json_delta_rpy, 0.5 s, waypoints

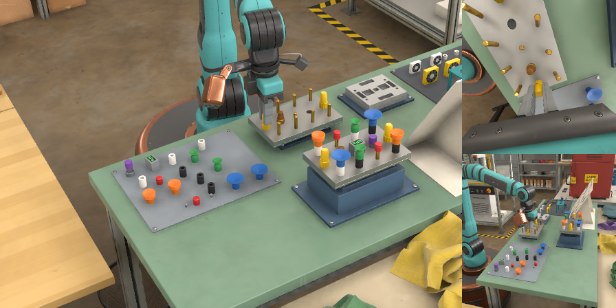R 618 67 66, 0 0 -100, 97 23 0, 15. Camera 2078 -114 1068, -80 5 -60, 11 99 -6

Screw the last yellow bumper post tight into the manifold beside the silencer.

{"arm": {"position": {"x": -0.8, "y": -1.3, "z": 0.9}, "rotation": {"roll": 0.0, "pitch": 0.0, "yaw": -0.8}, "grip": 0.27}}
